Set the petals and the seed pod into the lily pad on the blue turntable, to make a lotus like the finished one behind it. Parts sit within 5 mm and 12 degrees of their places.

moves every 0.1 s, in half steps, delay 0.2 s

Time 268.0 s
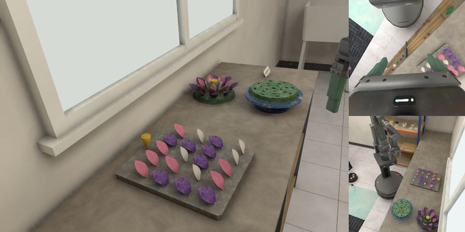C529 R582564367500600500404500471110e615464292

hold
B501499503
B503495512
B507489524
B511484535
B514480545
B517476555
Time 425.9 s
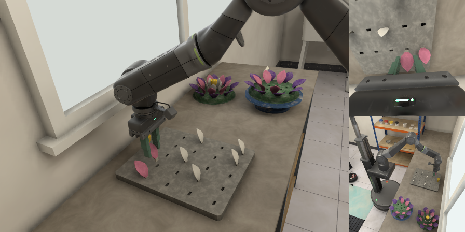C529 R472614409500600500447500415034e539504370

R578422549500520500500
R594452562500536502500
R604476568500552502500
R606492570502564500500
R608498570502570500500
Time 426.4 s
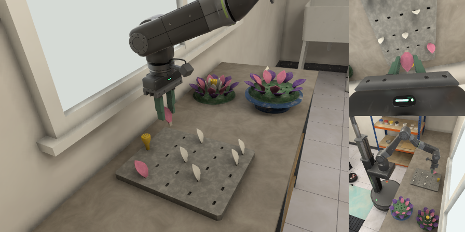C529 R487591419499600500435500424034e555489372

R608498570504572501500
R608498570504572501500
R608498570504572499500
R608498570504572499500
R608498570504572499500
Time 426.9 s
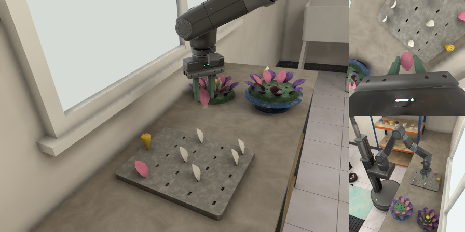C529 R516590438499600503402499478034e570482379

R610498569504572499500
R610498569504572497500
R608500568504572497500
R608500568502572498500
R610498567502572498500
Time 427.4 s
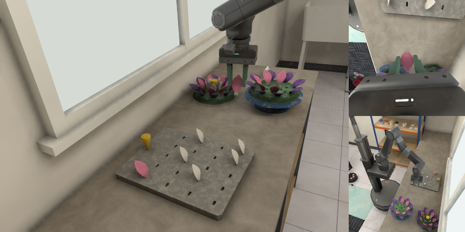C529 R546590458502600505411500545034e582480388

R610498567504572497500
R608498568503572495500
R607498566501572496500
R607498566501570496500
R605506562502560498500
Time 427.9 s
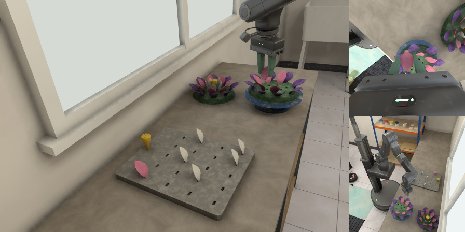C529 R575590477508600503459500591034e591483399

R598520558502542498500
R574538544502526498500
R540554524502512498500
R514552507
R504536499
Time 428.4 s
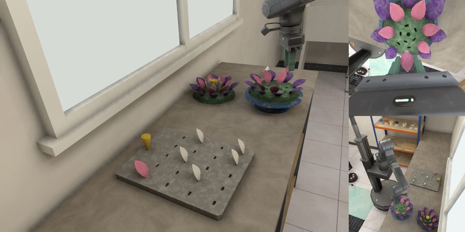C529 R601595493510599499506501600034e600491414

R502518498
hold
hold
hold
hold
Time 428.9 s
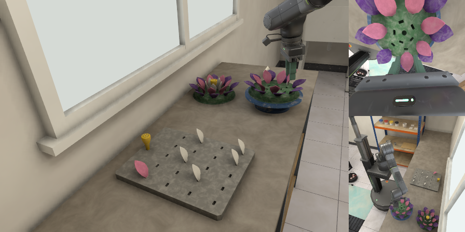C529 R603604495511599499507500600034e600495418

R499498496
hold
R499498496
R499498496
hold
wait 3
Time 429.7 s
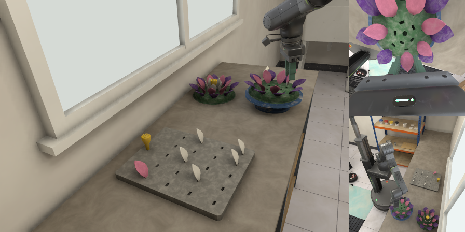C529 R602604494511599499507500600034e600494418

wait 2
R501502496
R501508496
R499510496
R500510498
R502510498
R502510498
R502508498
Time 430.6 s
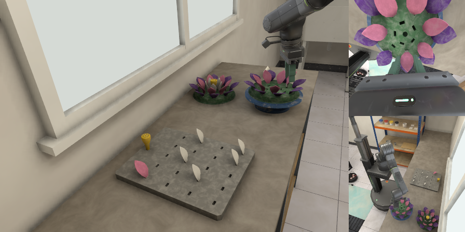C529 R602606494511599499507500600034e600495418

R500506498
R499506496
R501504496
hold
hold
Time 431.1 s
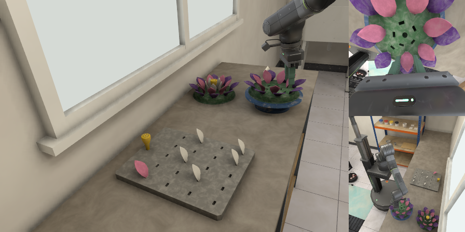C529 R602609494511599499507500600034e599496419

R500498498500500500510
R500498498500500500506
hold
hold
hold
R502488498
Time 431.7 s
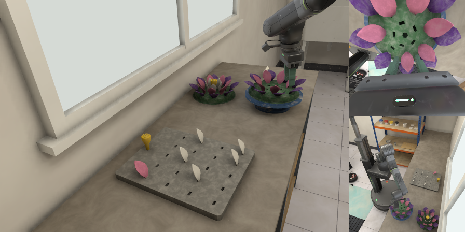C529 R602609494511599499507500600040e599496420

R502472498
R487452488500498500500
R466434472500492502500
R435440452500478502500
R409464435500460502500
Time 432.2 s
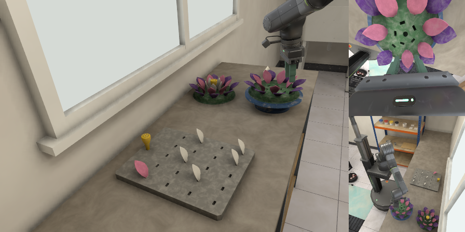C529 R601604494511599499507500600040e600494417

R393486424498444502500
R390496423498432502500
R390498423498428502500
R390498421498426502500
R390498421499426504500
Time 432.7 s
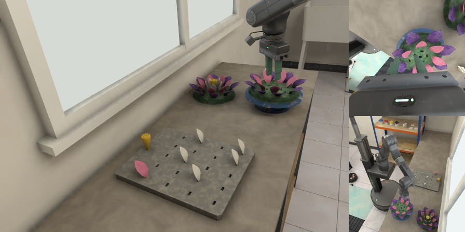C529 R577595477509600503466500594040e591484401

R390498421497426505500
R390500421496426503500
R388498421496426503500
R389498419496426501500
R390498421496426501500
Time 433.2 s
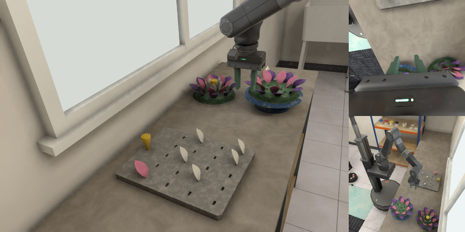C529 R547595456503600506413500550040e581481388

R390498421496426503500
R392498420496426501500
R392500420496426501500
R390500421496426501500
R392498420496428499500
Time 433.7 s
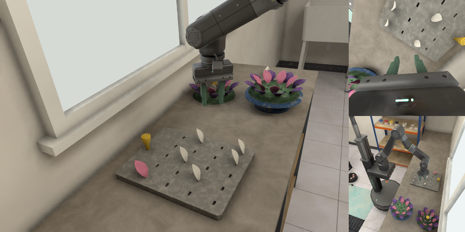C529 R517595434500600504402501482040e569482378

R392498422498428498500
R392502422498436500500
R392506422498448500500
R397520425498466500500
R406540431498484500500
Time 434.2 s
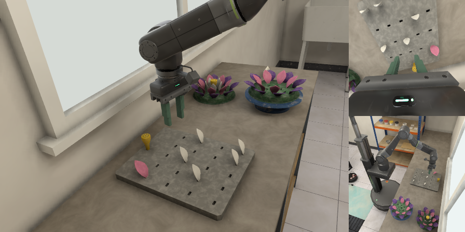C529 R487596413500600501434501425040e554490370

R430556449
R459566470500500502500
R483556487500500502500
R497538496
R502520502
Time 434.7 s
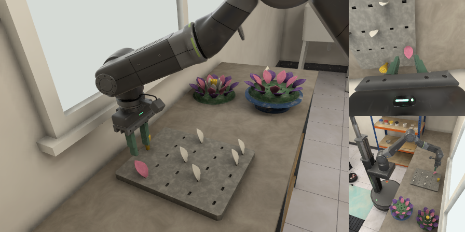C529 R465607397500600500447500415040e538503363

hold
hold
hold
R502498500
hold
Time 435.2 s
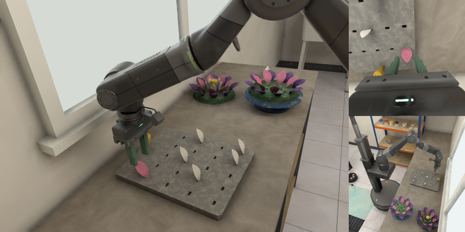C529 R464613397500600500447500415040e536506364

R502498502
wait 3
R502512500
R502526500
R502538502
R504542501
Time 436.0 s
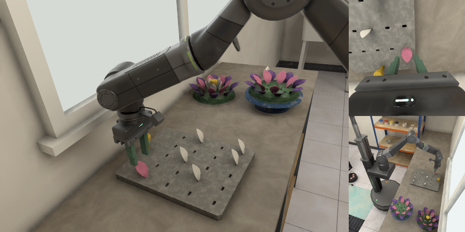C529 R464614397500600500447500415040e536506364

R504534499
R502520500
R502510500
hold
hold
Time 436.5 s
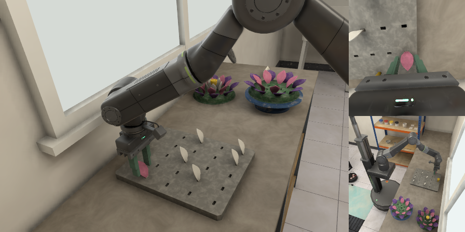C529 R464623397500600500447500415040e533511365

hold
R502498500500500500488
hold
hold
hold
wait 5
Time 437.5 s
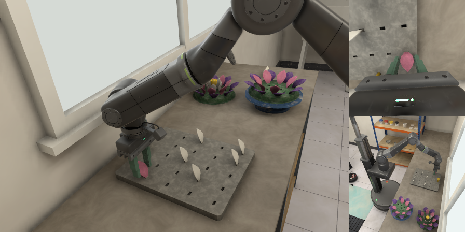C529 R464624397500600500447500415035e532511365

hold
R502490502
R502476502
R502450500
R502420500
R512398508
R530388518
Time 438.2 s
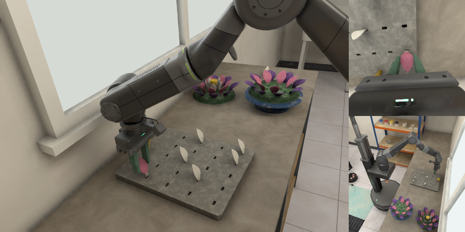C529 R464619397500600500447500415034e534509364

R554398534500508500500
R578422549500524500500
R594452562500544500500
R602476567502566502500
R602492567502580502500
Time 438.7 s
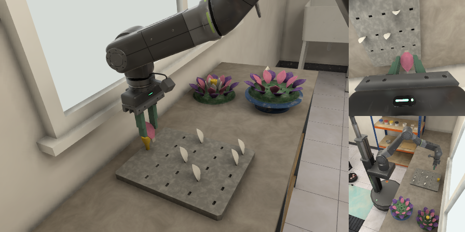C529 R475593404500600500441500419034e549493365

R599498563502584500500
R599498563502586500500
R599498563504586499500
R599498563504586499500
R596498562504588499500
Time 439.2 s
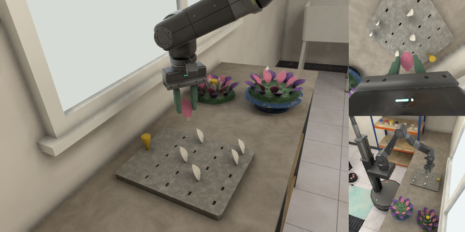C529 R501590422499600502402500479034e564483372

R596500562504588499500
R598498561502586498500
R598498561502586498500
R598498561504588497500
R598498561504588497500
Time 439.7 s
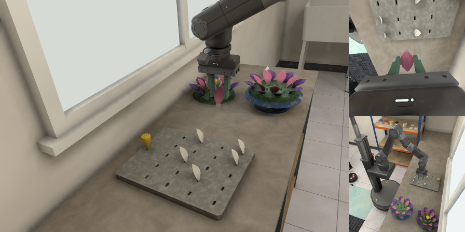C529 R528590439503600504418500557034e575479379

R598498559502586498500
R598500559501586496500
R596498560501586496500
R596498560501586496500
R598498558499586496500
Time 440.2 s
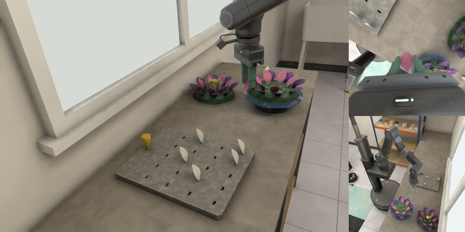C529 R554590456507600501485500599034e584479388

R598500558500586498500
R598500559500586498500
R598506559499576496500
R594518558499556496500
R573536546502536498500
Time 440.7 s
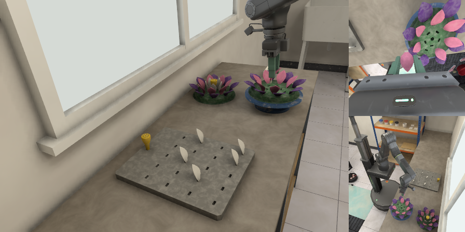C529 R581590473507600493562501578034e594483401

R542552524502518500500
R516552507
R504538499
R500520498
hold
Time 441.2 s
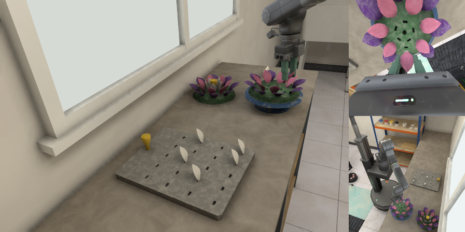C529 R596601484506599491583500556034e599490413

hold
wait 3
R499498496
hold
hold
hold
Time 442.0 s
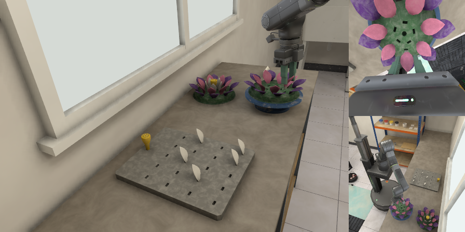C529 R596604484506599491583500556034e599491414

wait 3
R499500496
R499504496
R499508496
R502508498
R502510498
R502510498
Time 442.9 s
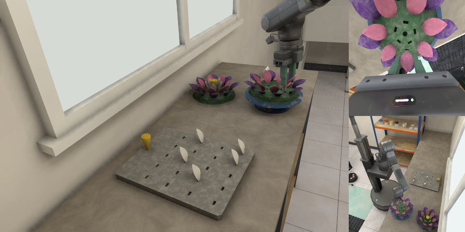C529 R596605483506599491583500556034e598491414

R499510496
R500508498
R502508498
R502506498
R502504498
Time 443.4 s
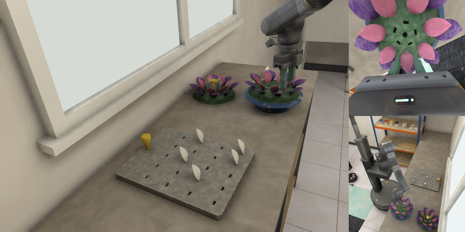C529 R596608483506599491583500556034e598493415

hold
hold
R500498498500500500510
R500498498500500500503
hold
R501488496
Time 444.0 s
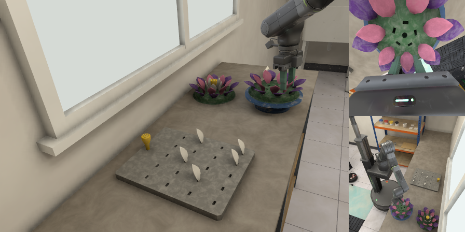C529 R596609483506599491583500556034e598493416

R501474496
R491452487500492500500
R478436472500478500500
R464440454502456502500
R454464444502432502500
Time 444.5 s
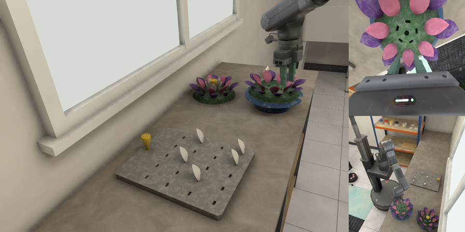C529 R595602482506599491580500560037e598491413

R451484441500416502500
R451494441500412502500
R453498442501412504500
R451498443501410504500
R451498443498410502500
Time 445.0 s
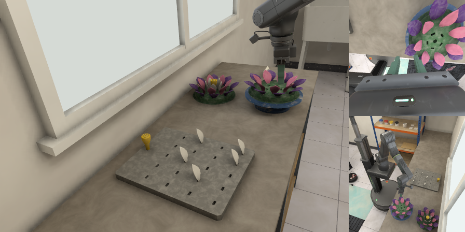C529 R582595467508600498524500597037e595481398

R451498443498410502500
R451500443498412502500
R451498441498412502500
R451498441498410502500
R451498443496410503500
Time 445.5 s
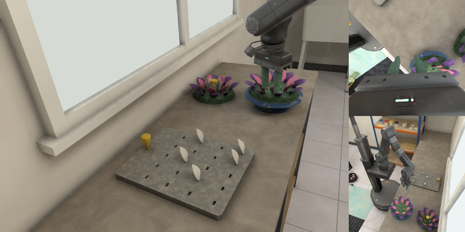C529 R569595452505600504443500582037e591476387

R451500441496412503500
R451498441496412503500
R451498441496410501500
R453502440496410501500
R453508442498412500500
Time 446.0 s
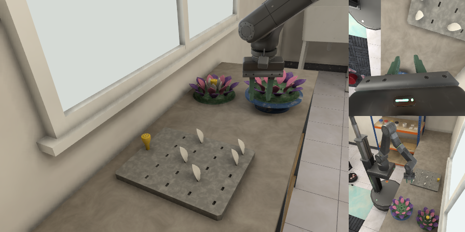C529 R555595437500600504401500512037e589473377

R453512442498412498500
R453522442498412498500
R456536444496412499500
R464552454498428498500
R476562470498454500500
